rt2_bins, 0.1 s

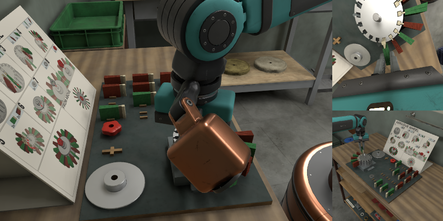R 720 304 114, 0 0 -100, -96 26 0, 13. Camera 755 647 441, 2 -82 -57, -100 -1 -1

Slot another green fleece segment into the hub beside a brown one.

0 128 128 122 128 128 128 254
